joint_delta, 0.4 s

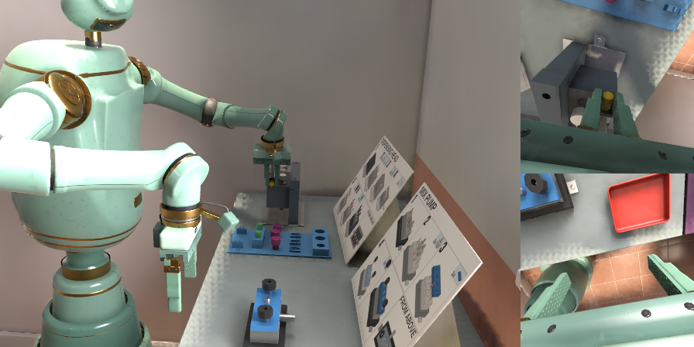R joints 37 85 -41 116 112 -101 60, 367 -436 954, 0 0 -100, 0 -100 0, 110. L joints 59 46 -60 100 106 -135 4, 474 312 917, 0 25 -97, -100 0 0, 17. Torso joints 351. Base. Camera 562 -1246 1404, -8 96 -28, 100 9 2

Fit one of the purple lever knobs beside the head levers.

L499501501499499501498513 B500500500
